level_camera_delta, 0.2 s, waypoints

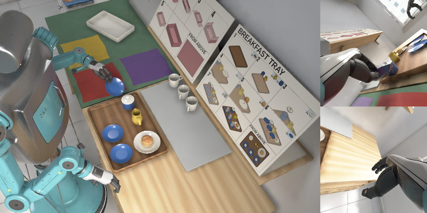R -226 1219 599, 0 100 0, 97 0 -24, 66, tips 15 6 124, 22 87 126, 4 87 126. L -291 1294 1247, 57 72 -39, -59 69 41, 0, tips 15 -39 124, 19 -52 126, 5 -53 125. Base. Camera 1392, -1 77 64, 100 1 0

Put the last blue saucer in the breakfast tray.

R500500500500500500501t500500500i500500500m500500500 L483500478500500500501t503482493i501514494m500506497 B500500500
